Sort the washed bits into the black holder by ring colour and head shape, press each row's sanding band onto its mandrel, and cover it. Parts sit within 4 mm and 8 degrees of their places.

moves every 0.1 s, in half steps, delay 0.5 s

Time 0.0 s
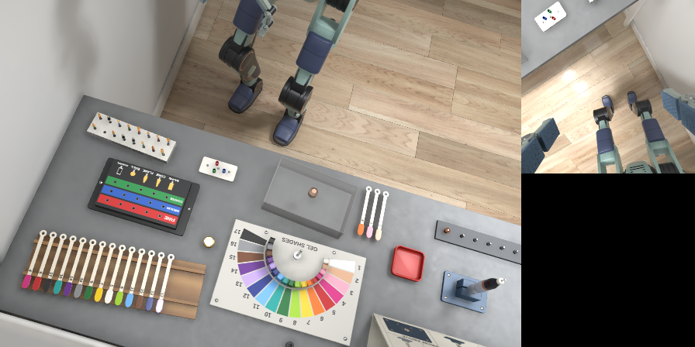C568 R510719427500600499415501553138e548611497

hold
B505500500
B518500500
B534500500
B546500500
B550500500
B547500500
B538500500
B523500500
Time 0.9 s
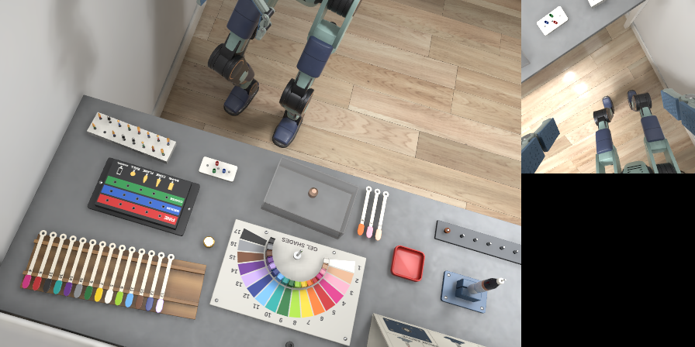C568 R508719423500600499415501553138e546611494

hold
hold
hold
hold
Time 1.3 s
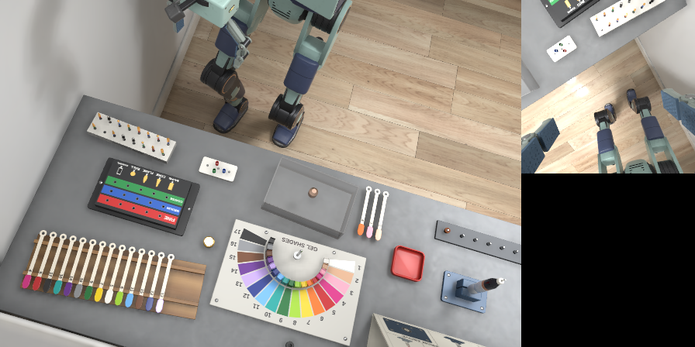C568 R496720405500600500415501553138e535611477

hold
hold
R491512496500500500460
R476528490498500501460
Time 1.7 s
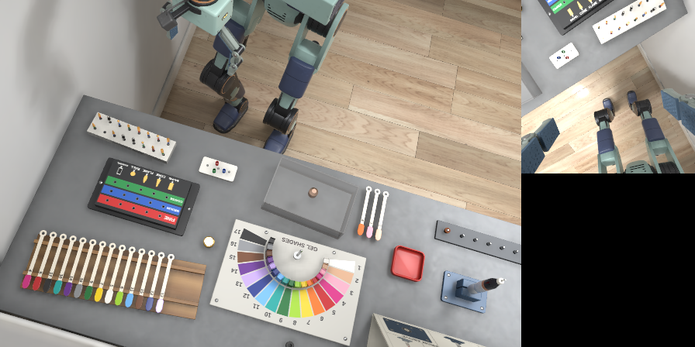C568 R494719402500600499415501553138e532611471

R462546484489494505460
R455558480478490511460
R448568480477490513460
R441574477477490513460
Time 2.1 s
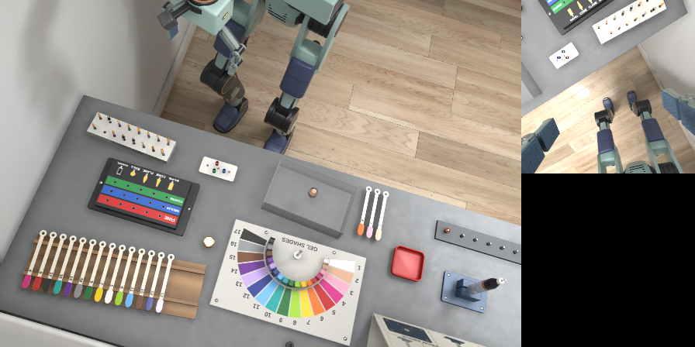C568 R494719402500600499415501553138e532611472

R440578474476490511460
R440576474476490511460
R438578474477490513460
R440576474477490513465
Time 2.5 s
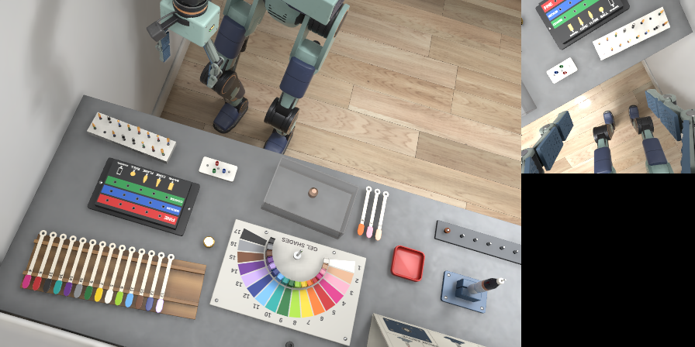C568 R487728399497600492413502550106e528612468

R443576475475490514500
R448572478475488514500
R459558481482492509500
R468548484489496505500
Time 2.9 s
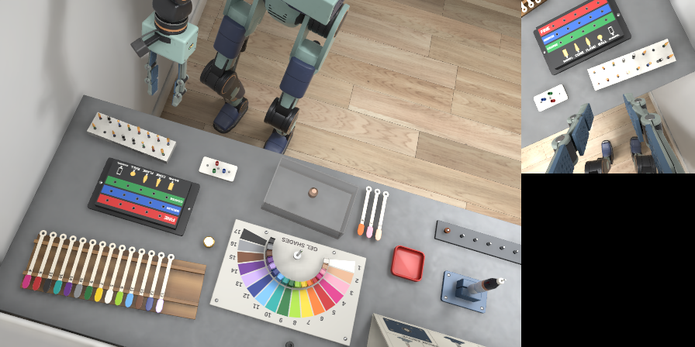C568 R472747393489596473410502543041e517617462

R483534490
R493522496
R498510499498500501500
hold
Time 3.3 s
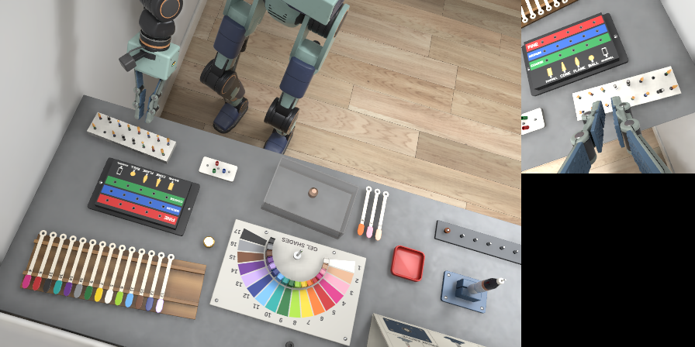C568 R460764388484588456406500535013e496627462

hold
hold
hold
R498512501
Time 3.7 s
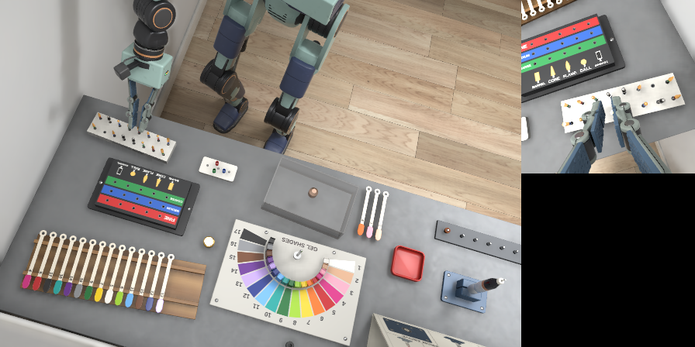C568 R457770386483587453406500534013e487635462

R497526503
R497532503
R498530501
R500524500
R500518500
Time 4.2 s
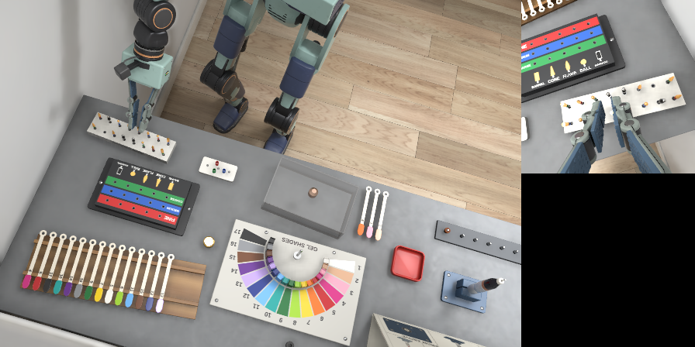C568 R457770386483587453406500534013e486635462

hold
R500502500
R500500500500500500487
hold
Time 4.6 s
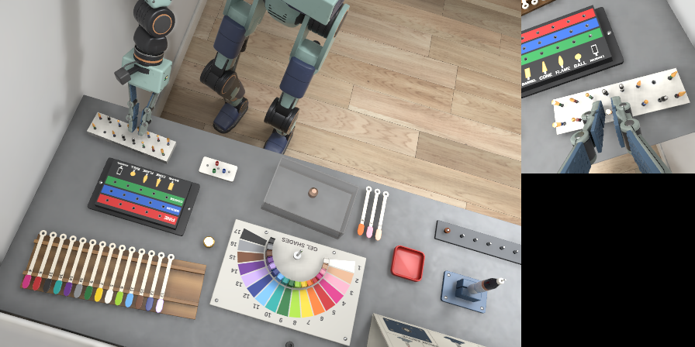C568 R456776386483587453406500534013e482640461

hold
hold
hold
hold
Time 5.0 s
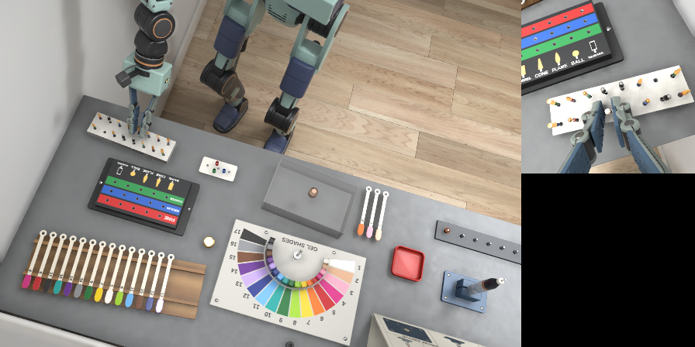C568 R456779386483587453406500534013e481641460

R501498502
R501480502
R500460500
R501446496
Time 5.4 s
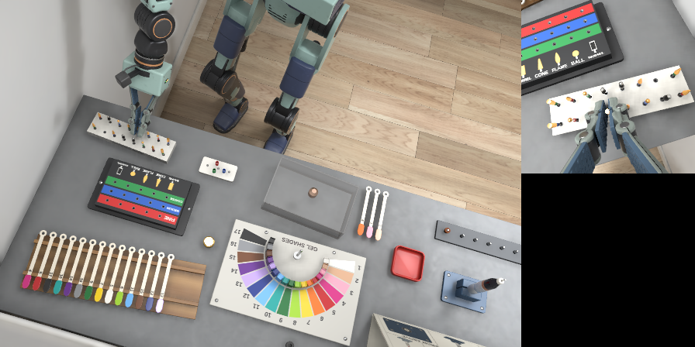C568 R456779386483587453406500534005e481641460

R505444488
R509450468
R515462446500498500500
R523478422
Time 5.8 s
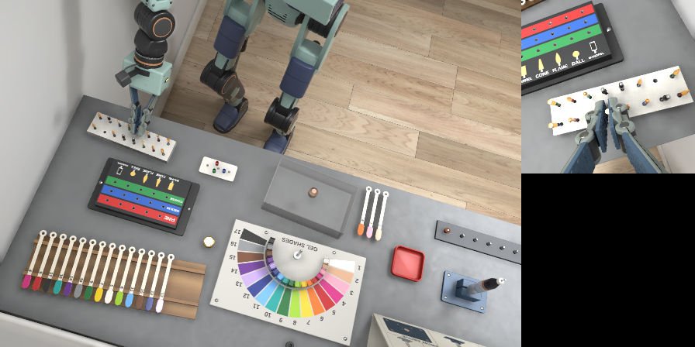C568 R456777386483586453406500534005e482640461

R527490407500496500500
R531498399
R529500400501496502500
R529500400501496502500
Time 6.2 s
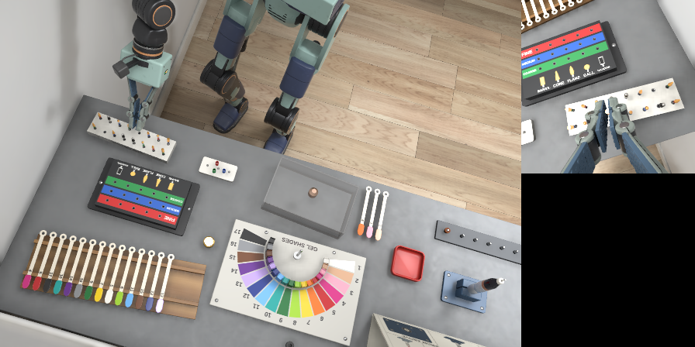C568 R457767385483586453406500534005e489632462

R529502400498496501500
R529506406498496501500
R527512415498496501500
R520520434
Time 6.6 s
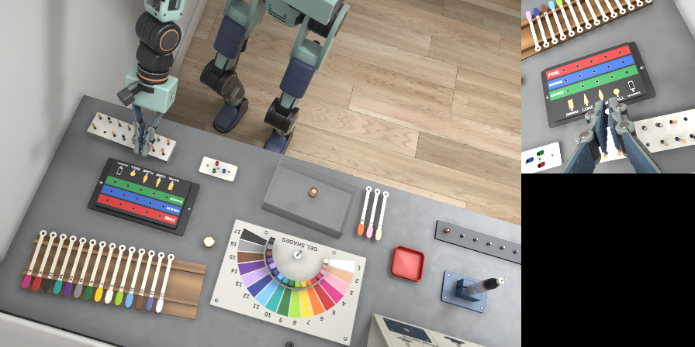C568 R463762364485587453405501532005e497634448

R512526455
R507524479
R501520496
R500512500
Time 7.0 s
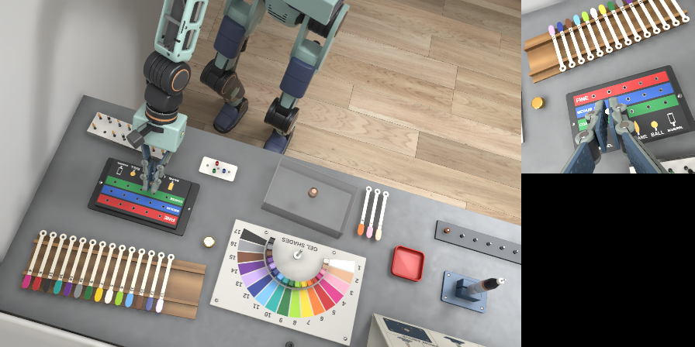C568 R470763342486587452404500528005e505640433

hold
hold
hold
R501510504
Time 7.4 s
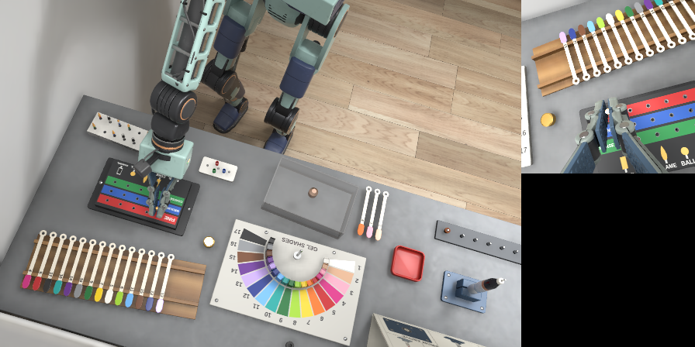C568 R473768332486587452404500528005e508647425

R504520507
R504522505
R501516502
R500514500
R500514500
